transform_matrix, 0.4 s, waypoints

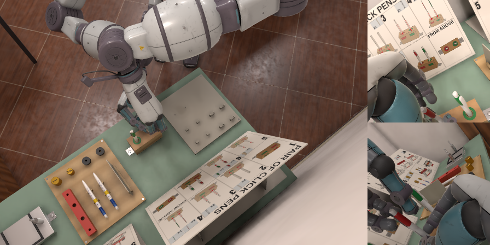R 839 61 874, 66 71 -25, 73 -68 0, 0, tips 22 44 153, 25 70 155, 9 55 80. L 845 67 942, -1 -2 -100, -62 -78 2, 24, tips 21 -36 153, 34 -81 154, 9 -81 154. Base. Camera 1156 226 1838, -34 -5 -94, -17 99 0
right matrix: 0.172 0.733 0.658 0.839 0.183 -0.680 0.710 0.061 0.968 -0.002 -0.251 0.874; gripper: 0.000; thumb: 0.022 0.044 0.153; index: 0.025 0.070 0.155; middle: 0.009 0.055 0.080
left matrix: 0.784 -0.621 -0.009 0.845 -0.621 -0.784 -0.020 0.067 0.005 0.021 -1.000 0.942; gripper: 0.024; thumb: 0.021 -0.036 0.153; index: 0.034 -0.081 0.154; middle: 0.009 -0.081 0.154
base: 0.000 0.000 0.000

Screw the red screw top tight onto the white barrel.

right matrix: 0.173 0.734 0.657 0.840 0.184 -0.679 0.711 0.061 0.968 -0.002 -0.252 0.874; thumb: 0.023 0.049 0.152; index: 0.026 0.063 0.153
left matrix: 0.983 0.184 -0.008 0.848 0.184 -0.983 -0.003 0.066 -0.009 0.002 -1.000 0.942; gripper: 0.025
